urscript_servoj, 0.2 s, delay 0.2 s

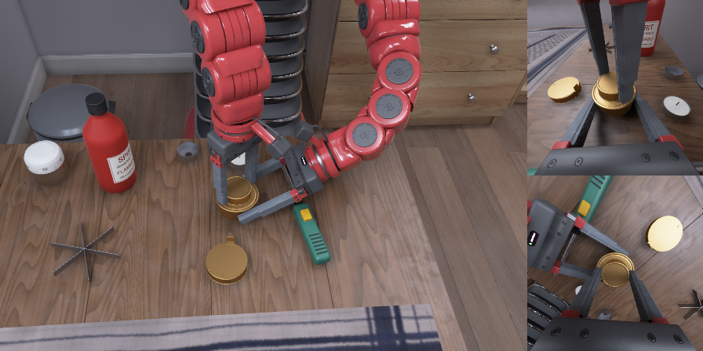R joints 24 29 -23 -3 -2 -25 163, 671 -71 54, 0 0 -100, 63 -77 0, 51. L joints 2 20 1 -1 70 -24 63, 669 -62 16, 15 -88 -45, -99 -17 0, 63. Torso joints 682. Camera 1193 -94 697, -64 8 -76, 8 100 4
servoj([0.4128, 0.5090, -0.3978, -0.0560, -0.0339, -0.4374, 2.8466]) # right
rq_move(91) # right
servoj([0.0355, 0.3554, 0.0195, -0.0115, 1.2254, -0.4223, 1.0976]) # left
rq_move(53) # left
set_torso([0.682])

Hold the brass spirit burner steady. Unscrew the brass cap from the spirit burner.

servoj([0.4207, 0.5045, -0.4016, -0.0496, -0.0434, -0.4430, 2.6211]) # right
rq_move(122) # right
servoj([0.0176, 0.3573, 0.0295, -0.0143, 1.2347, -0.4232, 1.0929]) # left
rq_move(84) # left
